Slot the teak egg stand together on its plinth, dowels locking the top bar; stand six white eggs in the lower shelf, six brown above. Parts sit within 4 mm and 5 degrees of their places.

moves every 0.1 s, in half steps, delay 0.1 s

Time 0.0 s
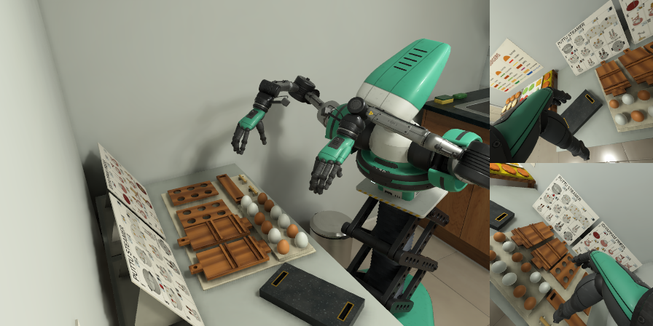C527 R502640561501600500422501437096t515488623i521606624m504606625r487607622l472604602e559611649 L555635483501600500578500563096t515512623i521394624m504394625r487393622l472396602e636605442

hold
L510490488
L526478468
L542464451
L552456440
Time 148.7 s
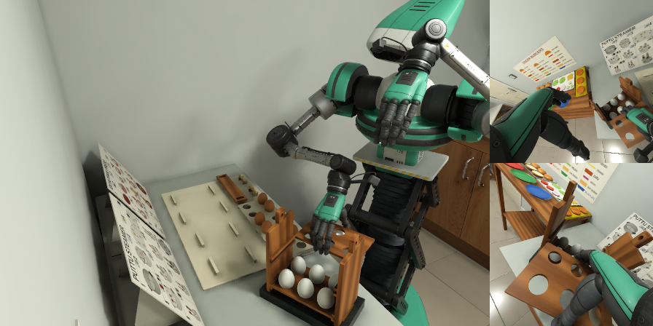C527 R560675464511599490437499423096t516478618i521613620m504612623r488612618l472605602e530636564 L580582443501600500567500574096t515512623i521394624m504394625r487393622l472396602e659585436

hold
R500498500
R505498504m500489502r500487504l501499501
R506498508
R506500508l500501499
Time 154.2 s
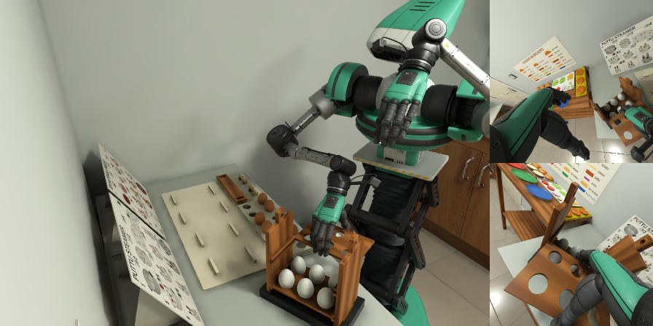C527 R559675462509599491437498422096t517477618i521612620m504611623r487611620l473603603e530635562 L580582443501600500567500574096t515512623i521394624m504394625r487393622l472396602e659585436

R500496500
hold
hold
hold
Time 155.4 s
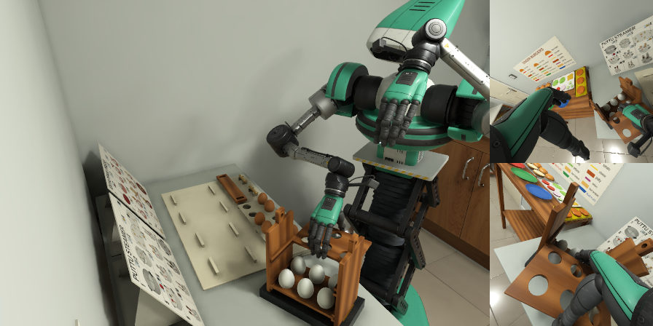C527 R556675459508599492439499421096t514477618i522612620m505611623r488612620l473603603e530635561 L580582443501600500567500574096t515512623i521394624m504394625r487393622l472396602e659585436

R469498462
R468498460t497520505i499483504r500486504
R467498458
R465498457e503486471
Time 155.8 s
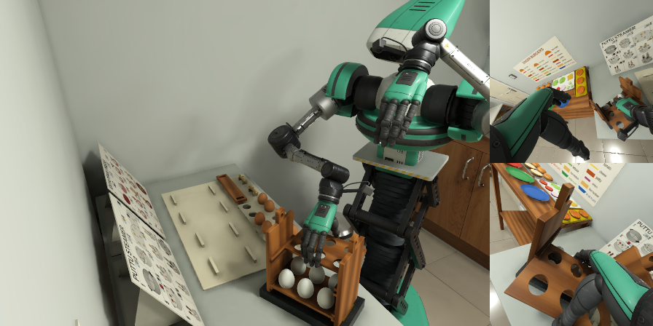C527 R550675451508599492439499421096t515477618i521612620m505611623r488612620l473603603e531634556 L580582443501600500567500574096t515512623i521394624m504394625r487393622l472396602e659585436

R466498457e503484471
R467498458
R472498463t497520505
R477498469
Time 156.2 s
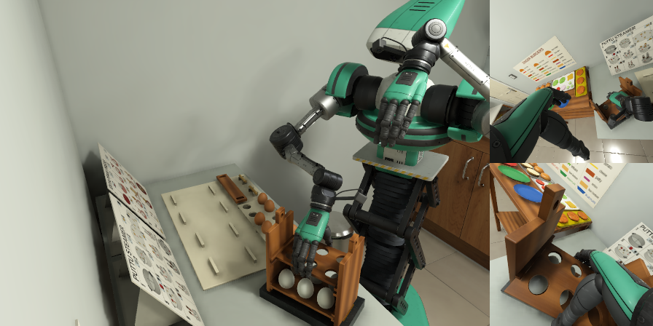C527 R543675442508599492439499421096t515477618i521612620m504611623r487612620l473604603e532631550 L580582443501600500567500574096t515512623i521394624m504394625r487393622l472396602e659585436

R486498482
R495498494
hold
hold
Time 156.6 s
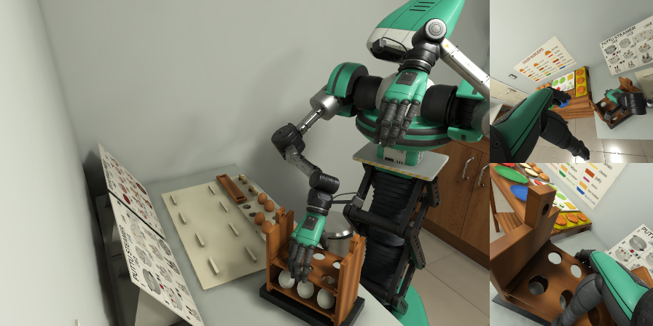C527 R540675439508599492439499421096t515477618i521612620m504611623r487612620l473604602e533630546 L580582443501600500567500574096t515512623i521394624m504394625r487393622l472396602e658585436

hold
R502500499500500500500t498510504i500492503m500494501r501493502l500501499
Rt499500500i500500501m500500501r500500501l500500501
Rt500499499i500501499m500501499r500501499l500501499
Rt500499499i500501499m500501499r500501499l500502499
Rt500499499i500501498m500502498r500501498l500503498
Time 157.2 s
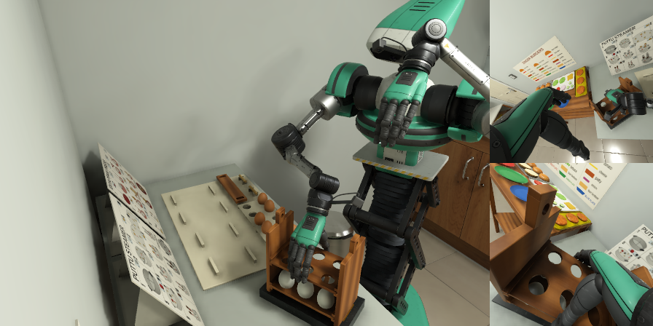C527 R540675439508599492439498421096t515475617i521614619m504613623r487614619l473604602e534630546 L580582443501600500567500574096t515512623i521394624m504394625r487393622l472396602e659585435

Rt499498498i500502498m500503498r500502498l500503498
Rt501493494i500510493m500509493r500509493l500509494
Rt499493494i500512492m500511491r500512491l498514489
Rt500496496i500508495
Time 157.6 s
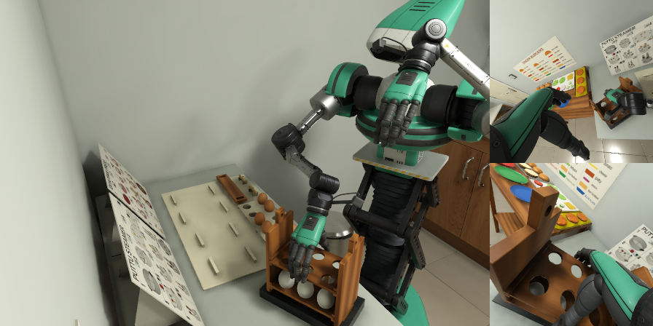C527 R540675439508599492439498421096t515471614i521618616m504617619r487617616l474606601e534630546 L580582443501600500567500574096t515512623i521394624m504394625r487393622l472396602e659585435

Rt500500499i500501499
R498488501t500501501i500499501r500501499l499504496
R500468500l499504496
R500448500l499504496
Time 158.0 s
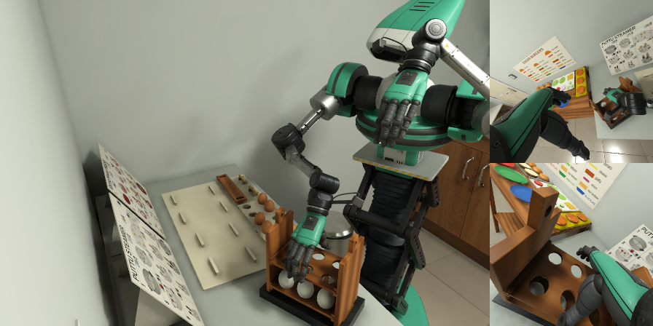C527 R540674439508599492439499421096t515468610i521625611m504626612r487626609l472617592e533630546 L580582443501600500567500574096t515512623i521394624m504394625r487393622l472396602e659585435

R501440502
R501446502
R500458500
R500474500
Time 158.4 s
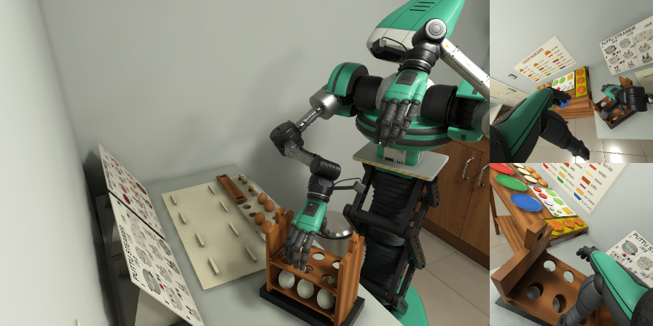C527 R540663439508599491439498421096t515468611i521625611m504626612r487626609l471621588e532626545 L580582443501600500567500574096t515512623i521394624m504394625r487393622l472396602e659585435

hold
hold
R501500502
hold
R500480500e495486498
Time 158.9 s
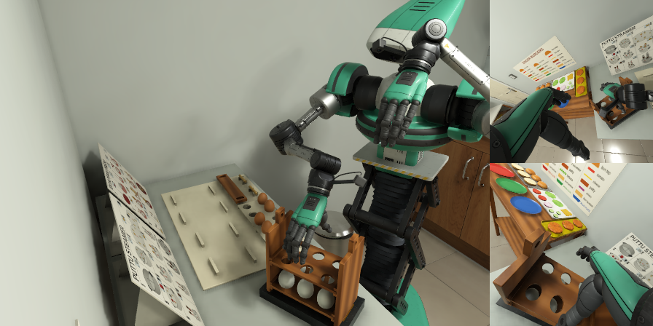C527 R540660439508599492439498421096t515468611i521625611m504626612r487626609l471621588e532625545 L580582443501600500567500574096t515512623i521394624m504394625r487393622l472396602e659585435

R500446500e490472494
R500428500
R501432502
R503450501
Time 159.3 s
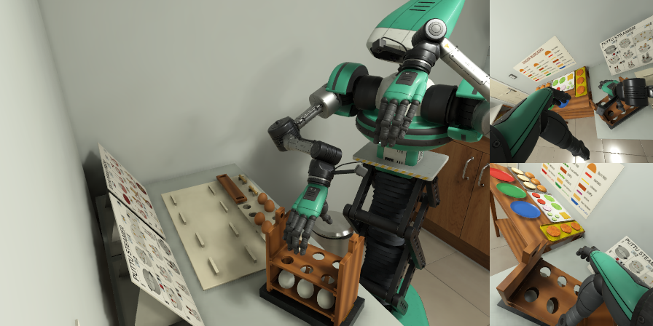C527 R540651439508599492439498421096t515468611i521625611m504626612r487626609l471621588e530621544 L580582443501600500567500574096t515512623i521394624m504394625r487393622l472396602e659585435

hold
R500494500
hold
hold
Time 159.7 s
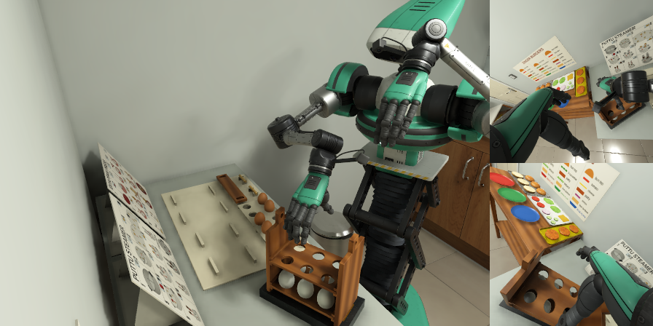C527 R540645439508599492439499421096t515468611i521625611m504626612r487626609l471621588e530618543 L580582443501600500567500574096t515512623i521394624m504394625r487393622l472396602e659585436

B501503496
B504513482
B507526464
B511537449
